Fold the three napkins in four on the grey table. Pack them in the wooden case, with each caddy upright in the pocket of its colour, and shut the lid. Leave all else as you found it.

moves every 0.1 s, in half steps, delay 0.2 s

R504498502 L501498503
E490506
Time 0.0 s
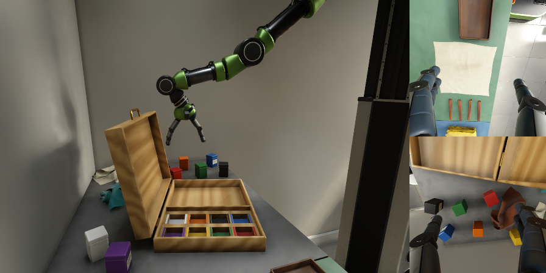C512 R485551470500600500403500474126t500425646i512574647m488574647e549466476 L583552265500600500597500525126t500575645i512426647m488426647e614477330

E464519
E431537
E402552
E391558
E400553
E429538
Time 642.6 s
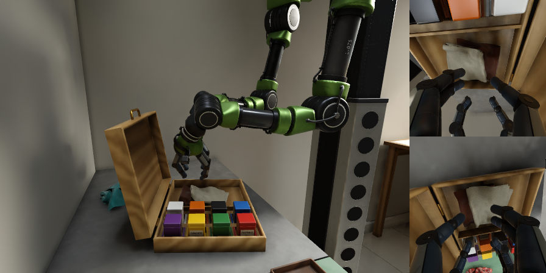C512 R495568441509598484599490497045t500469646i512531647m488531647e573513505 L495568420509595530401504517045t500532646i512470647m488470647e592517411

R519466510500502513500 L521466493500496513500
R518474508500502511500 L517474494499496509500
R510482505 L512482498
R508490504 L506490500
L503494501501500502500
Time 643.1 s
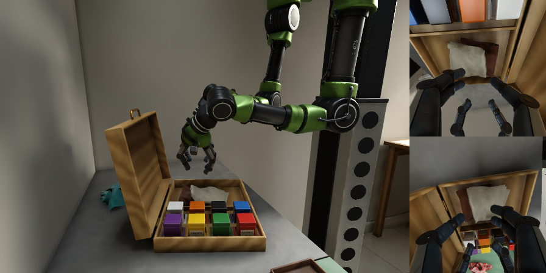C512 R498561443501599484600499496045t500469646i512531647m488531647e579515509 L499561418500595531401496514045t500532646i512470647m488470647e600518412

R503498501
hold
hold
hold
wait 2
R503498501 L503500501
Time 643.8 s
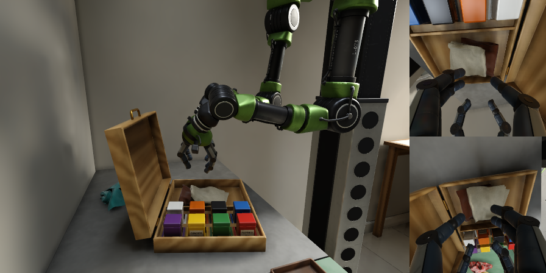C512 R499560443500599484600499496045t500469646i512531647m488531647e580515509 L499560418499595531401495514045t500532646i512470647m488470647e602518412

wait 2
R504490511499500503500t500498500i500501500m500501500 L507492502502502512500
R503480520496500506500i500502500m500502500 L511486502504502524500
R504472528494500508500 L516480503506502534500
R503468533494500508500t500498500i500502500m500502500 L518478504507500538500
R501466533494500508500 L519478506508498540500
R498466535494500508500t500498500i500502500m500502500 L519478506508496540500
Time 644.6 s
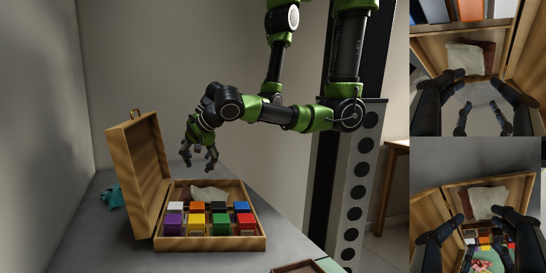C512 R499559445498599483600501496047t500467646i512532647m488532647e582516511 L499559418493594532402488514045t500532646i512470647m488470647e607518413

R496466536495500510500 L517476507506494540500
R494466538495500510500t500498500i500502500m500502500 L519476506505492538500
R495466540495500510500 L520474508505488538500
R494466543495502510500t500498500i500502500m500502500 L522474509505486538500
R491466546495502510500 L522472509503482537500
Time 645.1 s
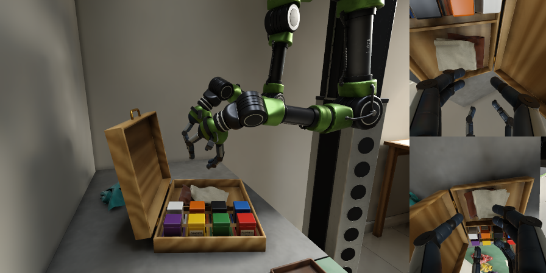C512 R498552451493598480600507496052t500465646i512534647m488534647e586517516 L502555419469588536408462512045t500532646i512470647m488470647e621516417

R488466551495502510500t500498500i500502500m500502500 L523472511503480537500
R480464556496504512500 L524468513502478535500
R473464563498506511500t500498500i500502500m500502500 L526466514501476532500
R460462567498508511500 L529462515499472528500
R453462572500510513500t500498500i500502500m500502500 L529460517500472523500
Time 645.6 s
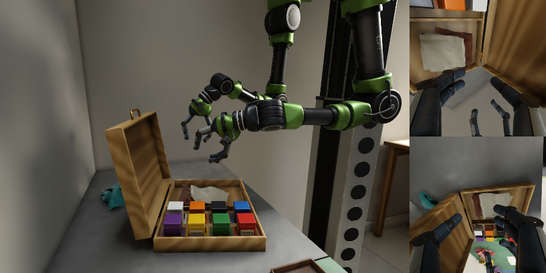C512 R496545461485596476599514494056t500463646i512536647m488536647e590517520 L506549421442574533421438500045t500532646i512470647m488469647e636512419

R453468564500508511500m500502500 L525460517500474517500
R459474551501506510500 L522472515499480509500
R464480541501506508500 L521480516498484501500
R464482536501506508500t500499500i500502500m500501500 L519480517499486498500
R451478536501504508500m500501500 L518468521499484492500
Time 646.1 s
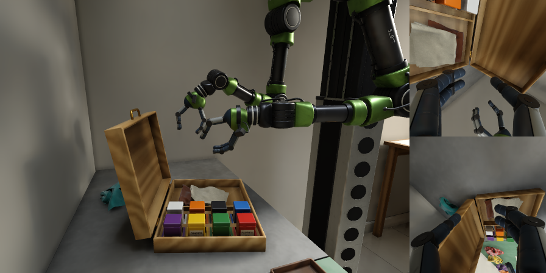C512 R488539473477594476597521489060t500461646i512538647m488538647e591517521 L510541424427565522432427488045t500532646i512470647m488469647e648506411

R436474540503502509500t500498500i500502500m500502500 L521458529500482483500
R424474536503502509500 L525456536499484473500
R416476532506500511500t500498500i500502500m500502500 L527462539501488466500
R414478522 L525466540500492460500
R414480516505498507500t500498500i500502500m500502500 L522470539502498459500
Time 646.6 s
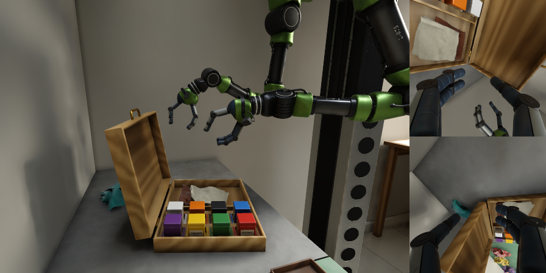C512 R477535480471593478596526487064t500459646i512540647m488540647e586517519 L513535428429569514430431480045t500532646i512470647m488469647e648505400

R418484508504498505500 L520472538502504457500
R420486503506496504500t500498500i500502500m500502500 L515476537500510460500
R434488498 L512478534501512466500
R446490496 L510484528501512472500
R467494497503498501500 L509488518500508481500
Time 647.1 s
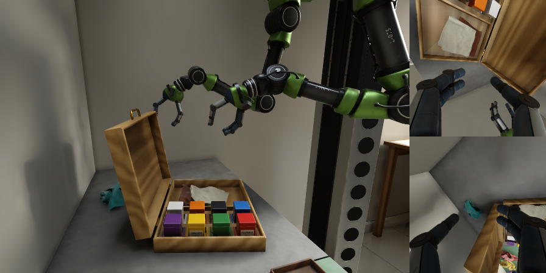C512 R460531483468593481595530489068t500457646i512542647m488542646e573515516 L518530434449585513415452478045t500532646i512470647m488469647e638510397

R482496498 L505494509500506489500
hold
hold
R503498501 L503498501
hold
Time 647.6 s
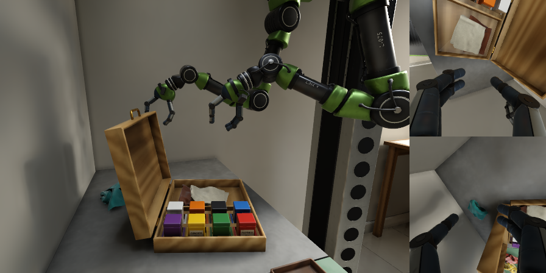C512 R453530483468593482595531491069t500456646i512543647m488542646e566513514 L519528438461591515408464484045t500532646i512470647m488469647e632512400

hold
R503504501 L503504501
R503516501e500516500 L503516501e498518501
R503532501e500534500 L503532501e498534501
R503548501e500550500 L502548499e498550501
R502562499e502556499 L502562499e502556499
